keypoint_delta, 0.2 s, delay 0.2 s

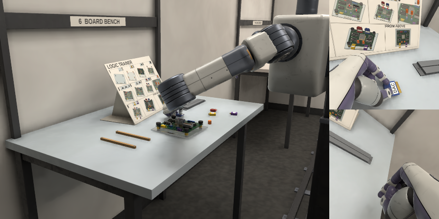R 393 271 1651, 0 100 0, -75 0 66, 0, tips 21 45 80, 17 48 124, 6 44 74, -10 40 66, -23 39 60. L 61 410 1426, 38 68 63, 85 0 -52, 1, tips 15 -34 125, 17 -56 126, 6 -44 66, -10 -40 58, -21 -40 53. Base. Camera 433, 0 27 96, 100 0 0

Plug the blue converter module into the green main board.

R500500500t500500500i500500500m500500500r500500501l500500500 L494473513506512477517512476t500490497i501511496m500499497r499498498l500499499 B500500500
